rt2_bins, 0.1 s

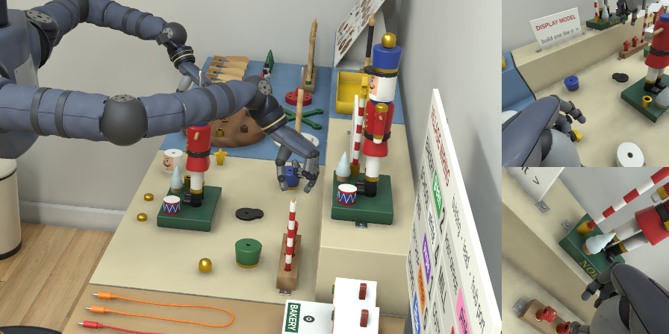R 729 -128 164, -1 -21 -98, 100 -5 0, 20, tips 15 21 124, 16 68 125, 6 43 74, -10 40 65, -21 39 59. L 454 307 141, -14 -42 -90, -95 33 -1, 46, tips 15 -5 124, 15 -88 125, 6 -43 74, -10 -40 66, -22 -39 59. Base. Camera 668 -1728 953, -2 90 -42, 100 5 5

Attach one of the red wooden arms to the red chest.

0 128 128 125 128 128 128 201 128 128 128 128 128 128 128 128 128 128 128 128 128 128 128 128 128 128 128 128 128 132 128 128 128 128 128 128 128 128 128 128 128 128 128 128 128 128 128 128
